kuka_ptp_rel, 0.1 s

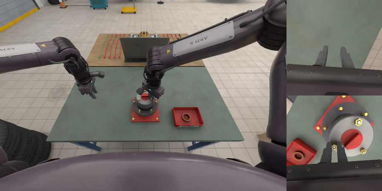R joints 120 11 -131 103 -51 21 -138, 456 -49 183, 0 -1 -100, 68 73 0, 12. L joints 116 52 -126 103 -72 11 -127, 479 288 193, 0 0 -100, -100 -9 0, 30. Torso joints 786. Base. Head 0 55. Camera 128 2 686, 57 0 -82, 0 -100 0

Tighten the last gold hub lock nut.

R: PTP_REL {A1 -1.27, A2 0.95, A3 1.60, A4 -0.31, A5 -1.98, A6 -0.76, A7 9.03}
R: GRIP(0.0)
